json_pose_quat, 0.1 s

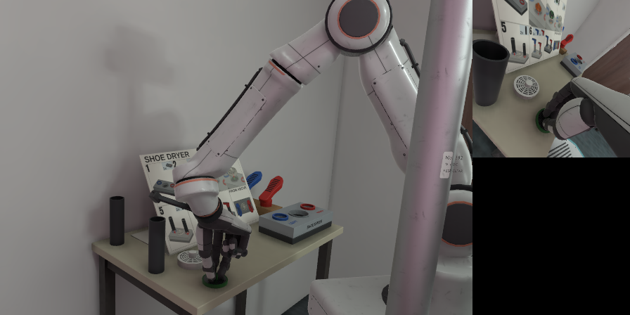R 385 340 31, 0 0 -100, 77 -64 0, 2, tips 22 53 176, 33 76 177, 9 78 178, -14 57 84, -30 58 75. Camera -451 497 481, 96 -22 -19, -22 -97 6
{"arm": {"position": [0.385, 0.340, 0.031], "rotation": [0.001, 0.905, 0.425, -0.003], "gripper": 0.002, "thumb": [0.022, 0.053, 0.176], "index": [0.033, 0.076, 0.177], "middle": [0.009, 0.078, 0.178], "ring": [-0.014, 0.057, 0.084], "little": [-0.030, 0.058, 0.075]}}

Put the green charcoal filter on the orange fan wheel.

{"arm": {"position": [0.386, 0.339, 0.038], "gripper": 0.000, "thumb": [0.022, 0.062, 0.174], "index": [0.032, 0.072, 0.176], "middle": [0.009, 0.072, 0.175], "ring": [-0.014, 0.058, 0.081], "little": [-0.030, 0.058, 0.073]}}
